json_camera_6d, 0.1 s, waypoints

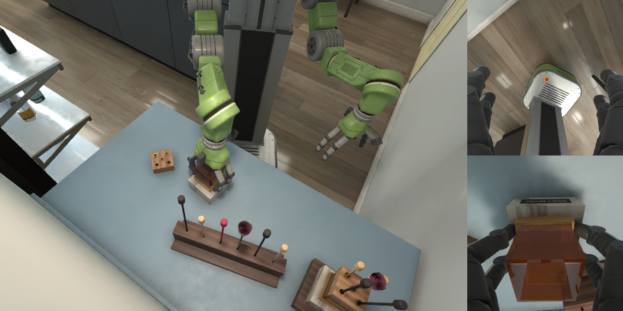R -69 59 765, -14 62 77, 76 57 -32, 63, tips 18 -40 146, 18 39 146, -18 40 147, -18 -40 146. L 351 -30 866, -8 56 83, -92 29 -28, 126, tips 18 74 147, 18 -74 147, -18 -74 147, -18 74 147. Base. Camera 1580, 7 -56 -83
{"right": {"position": [-0.069, 0.059, 0.765], "rotation": [0.636, -0.542, 0.549, 0.759, 0.568, -0.318], "gripper": 0.063, "thumb": [0.018, -0.040, 0.146], "index": [0.018, 0.039, 0.146], "middle": [-0.018, 0.040, 0.147], "ring": [-0.018, -0.040, 0.146]}, "left": {"position": [0.351, -0.030, 0.866], "rotation": [0.395, 0.779, -0.486, -0.916, 0.290, -0.279], "gripper": 0.126, "thumb": [0.018, 0.074, 0.147], "index": [0.018, -0.074, 0.147], "middle": [-0.018, -0.074, 0.147], "ring": [-0.018, 0.074, 0.147]}, "base": [0.000, 0.000, 0.000]}

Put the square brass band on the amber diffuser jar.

{"right": {"position": [-0.068, 0.059, 0.765], "rotation": [0.646, -0.536, 0.543, 0.751, 0.576, -0.324], "gripper": 0.079, "thumb": [0.018, -0.045, 0.146], "index": [0.018, 0.049, 0.146], "middle": [-0.018, 0.045, 0.147], "ring": [-0.018, -0.046, 0.146]}, "left": {"position": [0.351, -0.030, 0.866], "rotation": [0.395, 0.775, -0.494, -0.916, 0.289, -0.278], "gripper": 0.126, "thumb": [0.018, 0.074, 0.147], "index": [0.018, -0.074, 0.147], "middle": [-0.018, -0.074, 0.147], "ring": [-0.018, 0.074, 0.147]}, "base": [0.000, 0.000, 0.000]}
